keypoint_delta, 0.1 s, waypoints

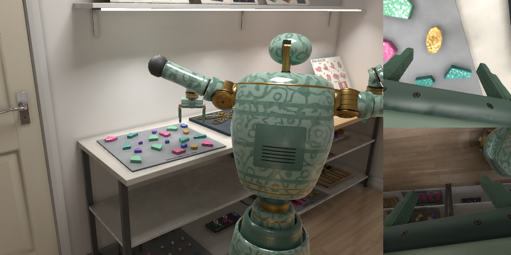R 840 485 1557, 0 100 0, -70 0 -71, 110. L 4 553 1730, 0 100 0, 100 0 -1, 110. Base. Camera 638, 0 32 95, 100 0 0

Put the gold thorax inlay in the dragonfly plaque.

R501500500497501501499499499 L486513506460501500540501501 B500500500
